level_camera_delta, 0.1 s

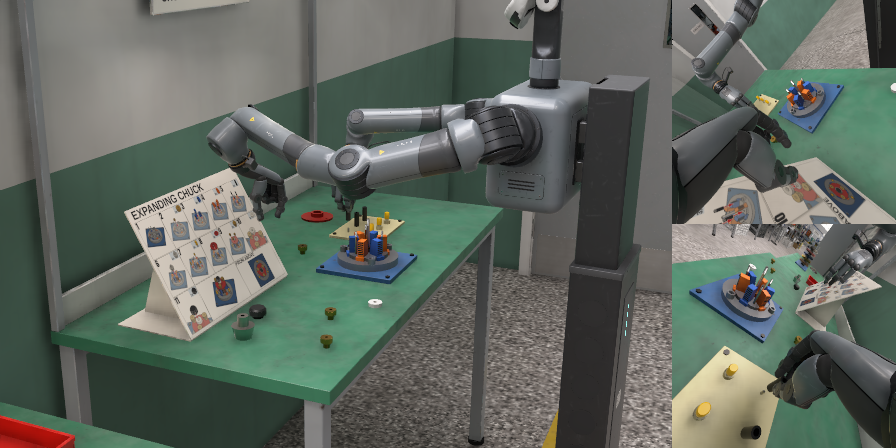R 35 728 2435, 0 100 0, -46 0 -89, 5, tips 17 35 123, 24 57 124, 6 56 124, -13 42 57. L -162 639 2082, 0 100 1, -73 0 -68, 16, tips 17 -24 124, 25 -69 125, 6 -44 74, -13 -40 66. Base. Camera 813, 0 31 95, 100 0 0

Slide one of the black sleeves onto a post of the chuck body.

R500500500500500500495t501509497i500495498m500497498r500499500 L500500500500500500499t500501500i500500500m500500499r500500500
